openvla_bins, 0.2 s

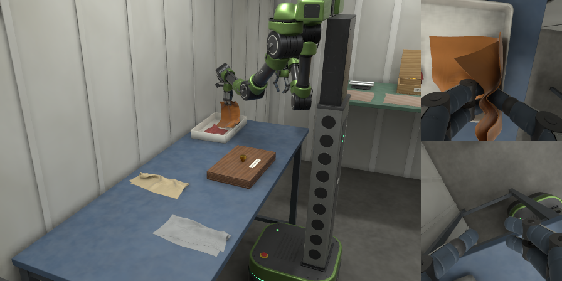R 452 -321 2496, 2 93 37, 74 23 -63, 30, tips 0 -24 146, 12 23 147, -12 23 147. L 114 -230 2424, 4 90 43, 41 -41 81, 0, tips 0 5 143, 12 -6 145, -12 -6 145. Base. Camera 1690, -1 -93 -38

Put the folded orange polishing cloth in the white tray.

128 128 128 128 128 128 61 128 128 128 128 128 128 128 128 128 123 137 118 145 130 122 0 128 128 128 128 128 128 128 128 128 128 128 128
